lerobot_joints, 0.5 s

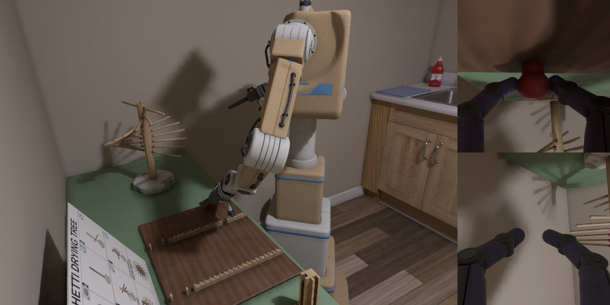R joints -33 12 -5 140 0 -42 -74, 358 -256 285, 89 11 -44, -7 99 11, 19, tips 0 -18 146, 0 17 147. L joints 5 47 -71 92 15 -13 -51, 315 220 40, 61 -43 -67, 58 82 1, 30, tips 0 23 146, 0 -23 146. Torso joints 683. Base. Camera -72 1108 654, 29 -87 -39, -95 -30 -5
{"right_j1.pos": -33.1, "right_j2.pos": 12.2, "right_j3.pos": -4.9, "right_j4.pos": 140.4, "right_j5.pos": -0.2, "right_j6.pos": -42.5, "right_j7.pos": -74.5, "right_grip.pos": 15, "right_thumb_x.pos": 0.0, "right_thumb_y.pos": -18.0, "right_thumb_z.pos": 146.3, "right_index_x.pos": 0.0, "right_index_y.pos": 17.4, "right_index_z.pos": 146.8, "left_j1.pos": 5.2, "left_j2.pos": 47.0, "left_j3.pos": -70.7, "left_j4.pos": 92.3, "left_j5.pos": 14.7, "left_j6.pos": -12.6, "left_j7.pos": -51.0, "left_grip.pos": 24, "left_thumb_x.pos": 0.0, "left_thumb_y.pos": 23.4, "left_thumb_z.pos": 146.0, "left_index_x.pos": 0.0, "left_index_y.pos": -23.3, "left_index_z.pos": 146.3, "t1.pos": 682.8, "forward.pos": 0.0, "left.pos": 0.0, "turn_left.pos": 0.0}

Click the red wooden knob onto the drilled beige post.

{"right_j1.pos": -33.1, "right_j2.pos": 12.2, "right_j3.pos": -4.9, "right_j4.pos": 140.4, "right_j5.pos": -0.2, "right_j6.pos": -42.5, "right_j7.pos": -74.5, "right_grip.pos": 15, "right_thumb_x.pos": 0.0, "right_thumb_y.pos": -18.1, "right_thumb_z.pos": 146.3, "right_index_x.pos": 0.0, "right_index_y.pos": 18.2, "right_index_z.pos": 146.9, "left_j1.pos": 5.1, "left_j2.pos": 49.3, "left_j3.pos": -70.3, "left_j4.pos": 97.1, "left_j5.pos": 14.3, "left_j6.pos": -15.2, "left_j7.pos": -50.9, "left_grip.pos": 11, "left_thumb_x.pos": 0.0, "left_thumb_y.pos": 3.1, "left_thumb_z.pos": 137.9, "left_index_x.pos": 0.0, "left_index_y.pos": 5.8, "left_index_z.pos": 134.3, "t1.pos": 682.9, "forward.pos": 0.0, "left.pos": 0.0, "turn_left.pos": 0.0}
